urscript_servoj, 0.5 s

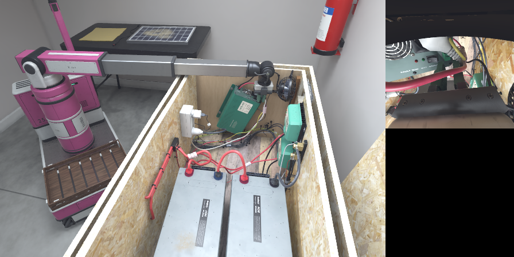R joints -52 89 372 358 2 -91 -92, 706 1003 353, -5 -1 -100, 58 81 -4, 16. Camera 1542 115 1138, -68 36 -64, 50 86 -5
servoj([-0.9131, 1.5457, 0.372, 0.358, 0.0341, -1.5854, -1.6036])
rq_move(211)

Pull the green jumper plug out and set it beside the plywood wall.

servoj([-0.9176, 1.5467, 0.371, 0.358, 0.0400, -1.5764, -1.4180])
rq_move(207)
